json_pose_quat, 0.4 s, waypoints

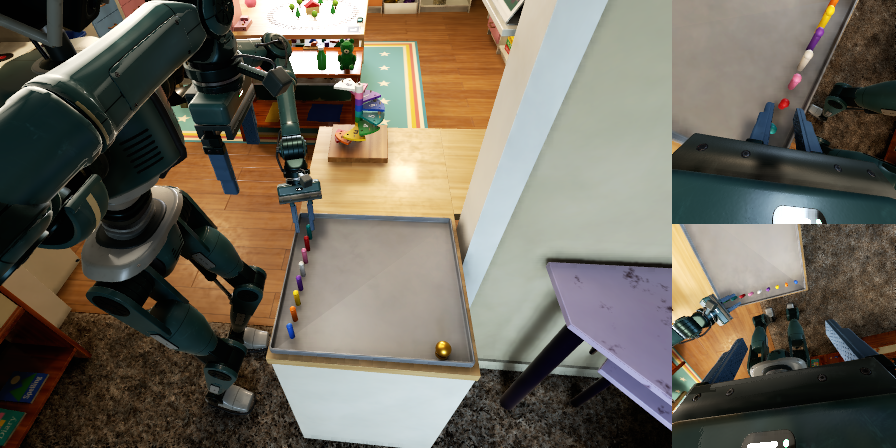R 332 -120 469, 0 0 -100, 0 -100 0, 110. L 351 98 79, 14 -52 -84, -96 -27 1, 28. Base. Camera 531 -546 801, -10 67 -74, 99 10 -4
{"right": {"position": [0.332, -0.120, 0.469], "rotation": [0.000, -1.000, 0.000, 0.000], "gripper": 0.110}, "left": {"position": [0.351, 0.098, 0.079], "rotation": [0.175, 0.764, -0.580, 0.221], "gripper": 0.028}, "base": [0.000, 0.000, 0.000]}

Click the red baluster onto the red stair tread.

{"left": {"position": [0.354, 0.084, 0.054], "rotation": [0.174, 0.764, -0.580, 0.222], "gripper": 0.027}}
